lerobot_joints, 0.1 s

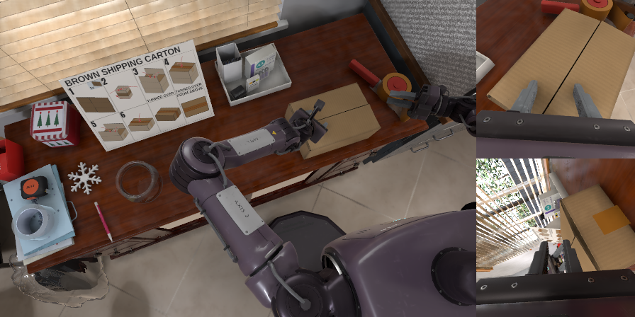R joints 24 80 -69 89 17 46 -11, 493 -328 160, 57 79 -22, -34 -1 -94, 22. L joints 89 25 -125 101 -9 -15 -85, 501 -72 125, 36 -62 -70, -86 -51 0, 56. Torso joints 763. Base. Camera 189 297 1065, 26 -8 -96, -28 -96 0
{"right_j1.pos": 24.2, "right_j2.pos": 80.4, "right_j3.pos": -69.1, "right_j4.pos": 88.7, "right_j5.pos": 16.9, "right_j6.pos": 46.4, "right_j7.pos": -10.6, "right_grip.pos": 20, "left_j1.pos": 89.4, "left_j2.pos": 24.5, "left_j3.pos": -125.5, "left_j4.pos": 100.5, "left_j5.pos": -9.0, "left_j6.pos": -15.1, "left_j7.pos": -84.8, "left_grip.pos": 51, "t1.pos": 763.4, "forward.pos": 0.0, "left.pos": 0.0, "turn_left.pos": 0.0}

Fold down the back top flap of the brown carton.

{"right_j1.pos": 23.6, "right_j2.pos": 81.5, "right_j3.pos": -68.9, "right_j4.pos": 88.6, "right_j5.pos": 18.1, "right_j6.pos": 47.6, "right_j7.pos": -9.6, "right_grip.pos": 20, "left_j1.pos": 87.1, "left_j2.pos": 24.4, "left_j3.pos": -124.4, "left_j4.pos": 99.3, "left_j5.pos": -9.9, "left_j6.pos": -15.4, "left_j7.pos": -86.0, "left_grip.pos": 51, "t1.pos": 763.5, "forward.pos": 0.0, "left.pos": -0.1, "turn_left.pos": 0.0}
